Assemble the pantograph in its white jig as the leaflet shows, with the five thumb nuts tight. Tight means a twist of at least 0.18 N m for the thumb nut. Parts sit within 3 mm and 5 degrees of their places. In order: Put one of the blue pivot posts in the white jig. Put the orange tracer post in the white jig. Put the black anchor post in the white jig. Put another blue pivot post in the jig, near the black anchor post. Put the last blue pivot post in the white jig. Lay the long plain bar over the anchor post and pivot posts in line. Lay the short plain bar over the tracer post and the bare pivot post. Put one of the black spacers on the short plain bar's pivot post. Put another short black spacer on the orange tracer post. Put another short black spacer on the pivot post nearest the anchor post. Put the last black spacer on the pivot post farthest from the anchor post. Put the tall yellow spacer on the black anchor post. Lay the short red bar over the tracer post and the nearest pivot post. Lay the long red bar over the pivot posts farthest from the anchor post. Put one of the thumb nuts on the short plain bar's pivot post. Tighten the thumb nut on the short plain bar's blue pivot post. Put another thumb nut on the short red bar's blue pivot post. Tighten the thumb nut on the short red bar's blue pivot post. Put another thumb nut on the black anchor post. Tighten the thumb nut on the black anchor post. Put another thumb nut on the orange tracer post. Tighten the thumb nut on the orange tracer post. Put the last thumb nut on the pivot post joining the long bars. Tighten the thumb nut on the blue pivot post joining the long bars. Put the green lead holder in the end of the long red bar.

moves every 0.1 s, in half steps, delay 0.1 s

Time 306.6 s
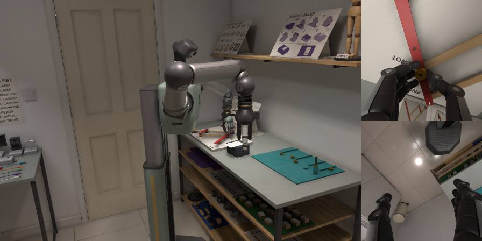C515 R560605534500600499520501598126t500425645i523574647m500574647r477574647e494529502 L582680801499600501451499587021t500518645i523487646m500480647r477487646e525565778

L499498498500604500500t500498499i500498500m500505498r500498500
L499498498500606500500m500505499
L499498498500604500500t500497499m500507498
L499498498499606498500t500495498i500501500r500501500e498500501
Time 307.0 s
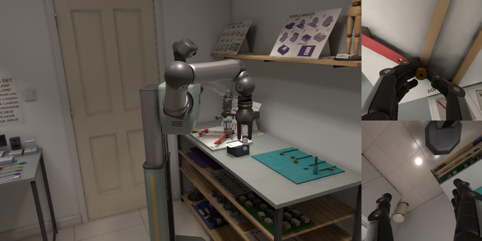C515 R560605534500600499520501598126t500425645i523574647m500574647r477574647e494529502 L582680801499600501527500596021t500519645i523485646m500480647r477485646e526564778

L499498498499606498500t500493498i500502500m500508498r500502500
L497498499500604500500
L497498499502606499500
L499498498502604499500t500495498m500507498
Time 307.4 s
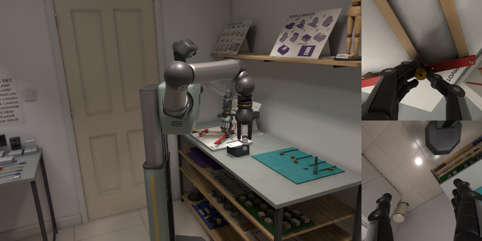C515 R560605534500600499520501598126t500425645i523574647m500574647r477574647e494529502 L583680801499600501587500549020t500518645i523487646m500480647r477487646e526564778

L497498497500606500500t500496499
L497498497500606500500t500497499i500499500m500507498r500499500
L497498499499604498500t500498499m500506498e498498501
L497498499499606498500i500498500r500498500
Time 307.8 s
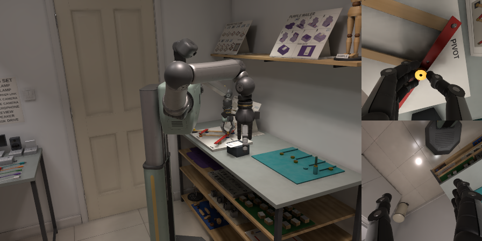C515 R560605534500600499520501598126t500425645i523574647m500574647r477574647e494528502 L583680801499600501596501473021t500518645i523487646m500480647r477487646e527563778

L497498499500606500500
L497498497500606500500t500496499m500507498
L497498497500598500500t500496499i500501500m500505499r500501500
L497498499500562500500t500499500i500501500m500502500r500501500
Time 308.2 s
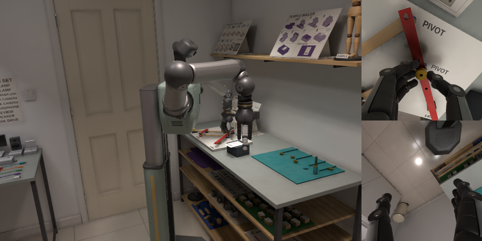C515 R560605534500600499520501598126t500425645i523574647m500574647r477574647e494528501 L583680801499600501550501414021t500519645i523485646m500481647r477485646e528562778

L497498499500524500500t500501500i500501500m500499500r500501500
Li500499500r500499500
Lt500501500i500498500m500499500r500498500
Lt500501500i500497500m500499500r500497500
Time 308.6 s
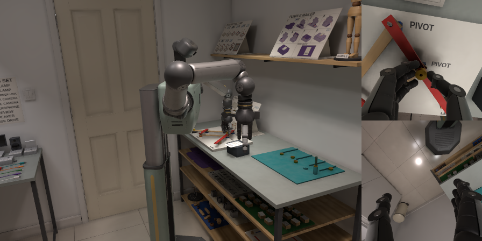C515 R560605534500600499520501598126t500425645i523574647m500574647r477574647e494528501 L582680801499600501541501409023t500520645i523485646m500479647r477485646e528562778

Lt500504500i500496500m500497500r500496500
Lt500507500i500493501m500495500r500493501
Lt500505500i500493501m500496500r500493501
Lm500499500
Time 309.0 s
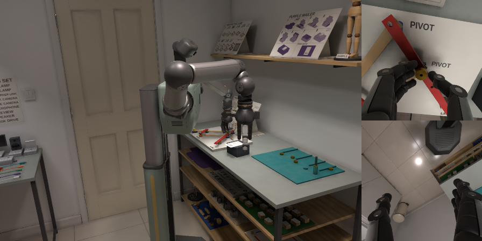C515 R560605534500600499520501598126t500425645i523574647m500574647r477574647e494528501 L582680801499600501541501409030t500524645i523481646m500476647r477481646e528562778

hold
Li500498500r500498500
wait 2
L497498499500456500500
L497498499502412499500
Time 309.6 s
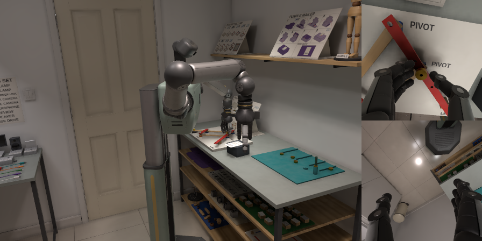C515 R560605534500600499520501598126t500425645i523574647m500574647r477574647e494528501 L583680801499600500544501410033t500526645i523476646m500476647r477476647e528562778

L500496500502396499500
L500496500500396500500
L498498501500394500500
L497498499500394500500e492510503
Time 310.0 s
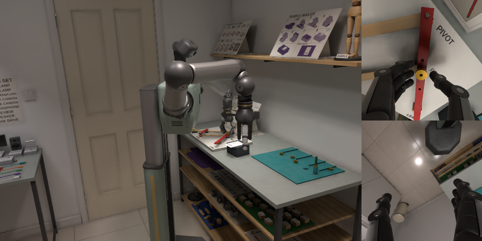C515 R560605534500600499520501598126t500425645i523574647m500574647r477574647e494528501 L583680801499600501594501466033t500526645i523476646m500476647r477476647e527563778

L497498499500394500500
L497498499500396500500
L498498501502396499500
L498498501501396502500
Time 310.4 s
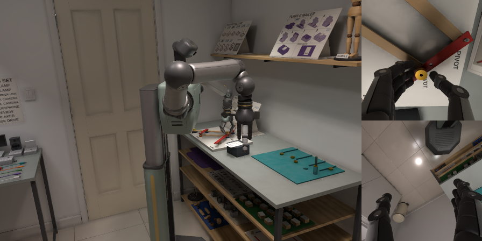C515 R560605534500600499520501598126t500425645i523574647m500574647r477574647e494528501 L583680801499600500590500543033t500526645i523476646m500476647r477476647e526564778

L497496499500394500500
L497498499500396500500
L496498499500394500500
L497498499500396500500
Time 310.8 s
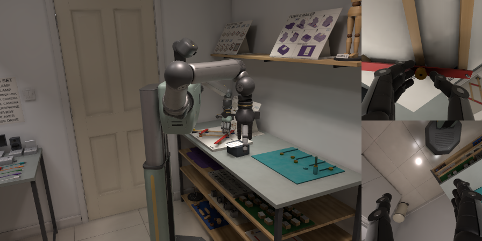C515 R560605534500600499520501598126t500425645i523574647m500574647r477574647e494528502 L582680801499600501533500594033t500526645i523476646m500476647r477476647e526565778

L497496499500394500500
L497496499500396500500
L496498499501394502500
L497498499500396500500e496510501
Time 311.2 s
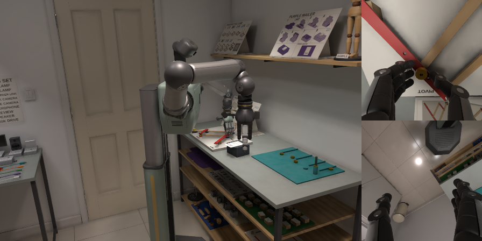C515 R560605534500600499520501598126t500425645i523574647m500574647r477574647e494528502 L582680801499600501457499590033t500526645i523476646m500476647r477476647e525565778

L499498498500396500500
L497496499500396500500
L495498497500394500500
L497498497500396500500
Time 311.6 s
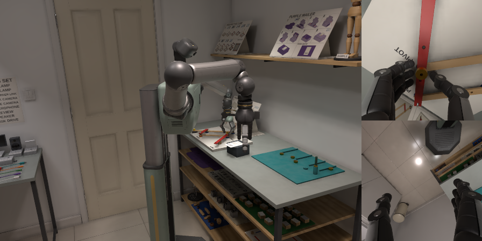C515 R560605534500600499520501598126t500425645i523574647m500574647r477574647e494528502 L582680801499600500406499533033t500526645i523476646m500476647r477476647e524566779

L499498498500394500500
L499498498500394500500
L499496498500394500500
L497496497500396500500t500497499i500501500m500503499r500502500
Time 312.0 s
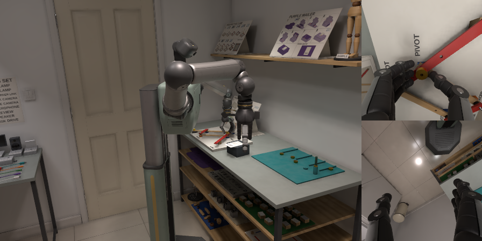C515 R560605534500600499520501598126t500425645i523574647m500574647r477574647e494528502 L582680801500600500410500457033t500526645i523476646m500476647r477476647e524567779

L497498499500394500500t500494499i500505500m500506499r500505500
L497498499500402500500t500494500
L497498499500438500500t500495500m500505500r500505500
L497498499500476500500t500496500i500505500m500504500r500505500
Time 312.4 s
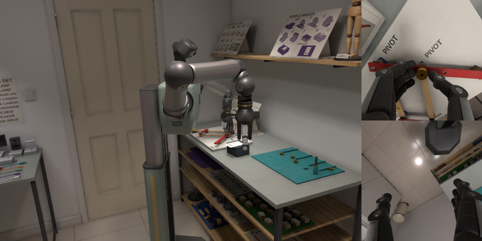C515 R560605534500600499520501598126t500425645i523574647m500574647r477574647e494528502 L582680801500600500455500410025t500522645i523479646m500480646r477479647e524567779

Lt500498499i500501500m500501500r500501500
Lt500493497i500502499m500503499r500502499
L499498498500508500500t500489495i500504498m500506498r500504498
L497498499500544500500e499506503
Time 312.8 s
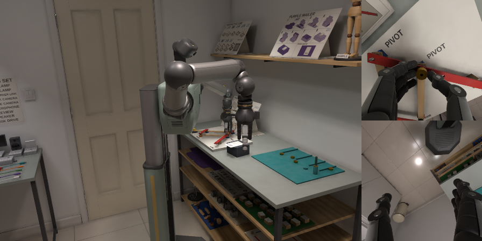C515 R560605534500600499520501598126t500425645i523574647m500574647r477574647e494528502 L582680801500600500465500406021t500519644i523483646m500481647r477483646e524567779

L497498499500582500500t500490497i500504499m500509497r500504499
L497498499502602499500m500510497
L496498499500606500500m500511497
L497496499500604500500i500502500r500502500
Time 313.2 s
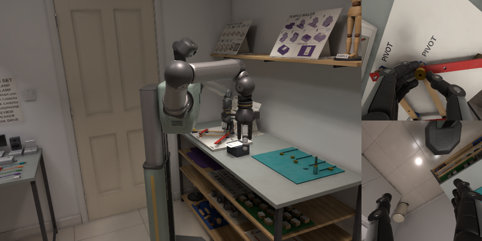C515 R560605534500600499520501598126t500425645i523574647m500574647r477574647e494528501 L582680801499600501418500443020t500516644i523487645m500479647r477487645e524567779

L498498501500606500500m500512496
L498498501500604500500m500513496
L497498499500606500500
L497498499500606500500t500493498
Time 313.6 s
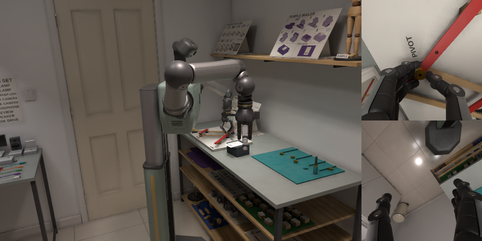C515 R560605534500600499520501598126t500425645i523574647m500574647r477574647e494528501 L582680801499600501402499518020t500516644i523488645m500479647r477489645e525566779

L497498499499604498500t500494498m500511497r500499500
L499498498500604500500i500499500
L500498500500604500500t500495498m500510497e503506501
L500498500500606500500t500495499i500499501m500511497
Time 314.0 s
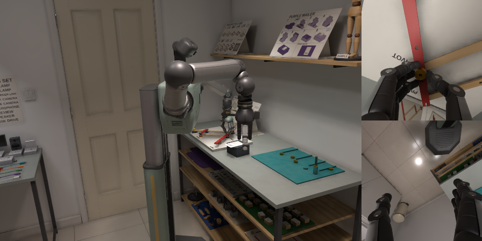C515 R560605534500600499520501598126t500425645i523574647m500574647r477574647e494528501 L582680801499600501443499582020t500517644i523488645m500480647r477488645e525566778

L499498498500604500500
L497498499500604500500
L497498499500604500500
L497498499500606500500m500508498r500499501
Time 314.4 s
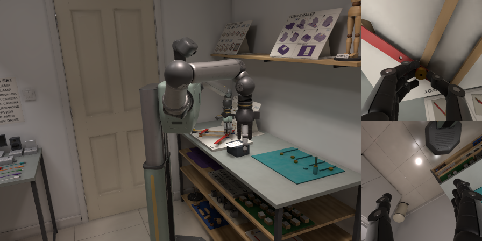C515 R560605534500600499520501598126t500425645i523574647m500574647r477574647e494528501 L582680801499600500517500598020t500518645i523487646m500480647r477488645e526565778

L499498498499606498500t500495499i500499500m500507498
L499498498499606498500t500496499r500498501
L497498499500604500500t500497499i500498500
L497498499502604499500t500498499m500506498
